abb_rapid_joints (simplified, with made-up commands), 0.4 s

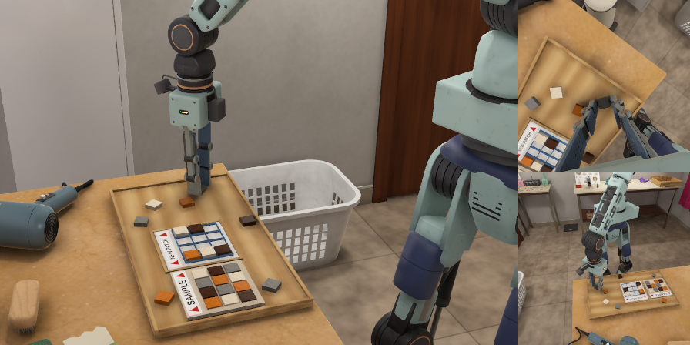R joints 22 56 -29 91 36 43 -7, 434 -365 37, 0 0 -100, -87 -50 0, 31. Torso joints 431. Base. Camera 1099 660 653, -55 -70 -44, -79 62 0
MoveAbsJ [21.9,55.9,-29.2,90.7,36.0,43.2,-7.1], v10, fine, tool0;
g_MoveTo 30.6;
Set_torso [431.0];
Set_base [0.0,0.0,0.0];

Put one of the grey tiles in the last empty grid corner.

g_MoveTo 18.9;
